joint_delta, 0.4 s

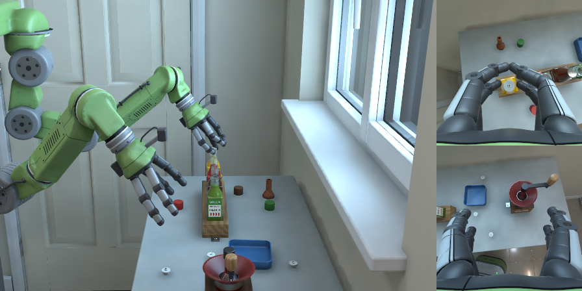R joints 2 3 65 71 54 -127 126, 639 -184 240, 60 12 -79, 20 -98 0, 126, tips 18 -74 147, 18 74 147, -18 74 147, -18 -74 147. L joints 23 -12 74 67 48 -112 112, 596 364 178, 61 5 -79, 7 -100 0, 0, tips 18 6 146, 18 -7 145, -18 -22 147, -18 21 146. Torso joints 625. Base. Camera 1004 -1178 719, -24 92 -32, 97 26 1

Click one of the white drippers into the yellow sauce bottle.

Rt500500500i500500500m500500500r500500500 L502489505508503497501500t500499499i500503498m500498500r500503501 B500500500
